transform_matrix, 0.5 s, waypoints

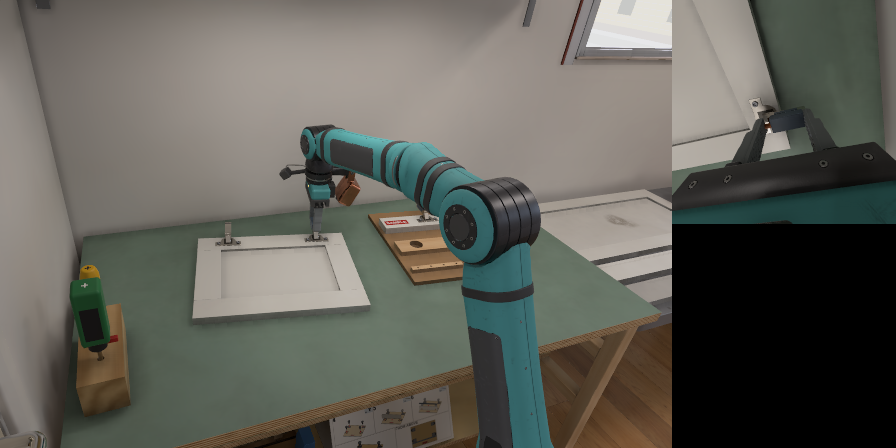R 864 32 877, 0 0 -100, 96 -27 0, 52. Base. Camera -115 524 1512, 75 -43 -50, -45 -89 8
matrix: 0.272 0.962 0.004 0.864 0.962 -0.272 0.001 0.032 0.002 0.004 -1.000 0.877; gripper: 0.052
base: 0.000 0.000 0.000

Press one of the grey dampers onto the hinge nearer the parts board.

matrix: 0.273 0.962 0.002 0.863 0.962 -0.273 0.000 0.031 0.000 0.002 -1.000 0.850; gripper: 0.042
